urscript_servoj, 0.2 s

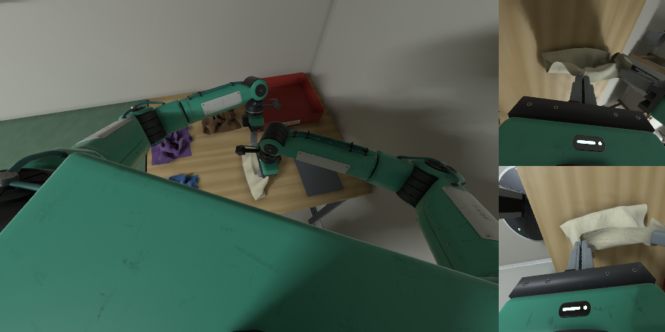R joints 58 12 -90 99 62 -82 -33, 430 77 126, -7 11 -99, 87 49 0, 2. L joints 51 27 -64 77 81 -102 -16, 543 142 130, -48 -14 -87, -76 -44 49, 2. Torso joints 787. Base. Head 18 62. Camera 118 21 778, 44 14 -89, 31 -95 0
servoj([1.0104, 0.2156, -1.5732, 1.7291, 1.0798, -1.4256, -0.5707]) # right
rq_move(250) # right
servoj([0.8821, 0.4641, -1.1174, 1.3501, 1.4142, -1.7785, -0.2793]) # left
rq_move(250) # left
set_torso([0.787])
set_base([0.000, 0.000, 0.0000])
set_head([0.3147, 1.0825])

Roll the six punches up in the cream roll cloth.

servoj([1.0019, 0.2530, -1.5696, 1.7230, 1.0837, -1.3975, -0.6118]) # right
rq_move(247) # right
servoj([0.8908, 0.4155, -1.1294, 1.2858, 1.3978, -1.7702, -0.2929]) # left
rq_move(245) # left
set_head([0.3126, 1.0825])
